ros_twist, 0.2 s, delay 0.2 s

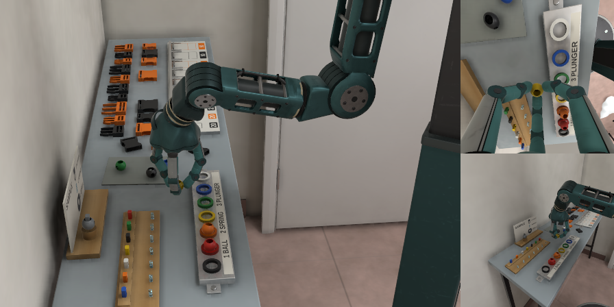R 371 172 62, 0 0 -100, -99 12 0, 18, tips 0 -18 152, 16 9 152, -14 8 152. Base. Camera -186 1033 738, 39 -77 -51, -89 -46 0

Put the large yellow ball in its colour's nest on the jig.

twist: {linear: {x: -0.135, y: 0.032, z: -0.027}, angular: {x: 0.00, y: 0.04, z: 1.04}}
gripper: {position: 0.003}
thumb: {thumb_x: 0.000, thumb_y: 0.000, thumb_z: 0.000}
index: {index_x: 0.000, index_y: 0.000, index_z: 0.000}
middle: {middle_x: 0.000, middle_y: 0.000, middle_z: 0.000}
cmd_vel: {linear: {x: 0.000, y: 0.000}, angular: {z: 0.00}}
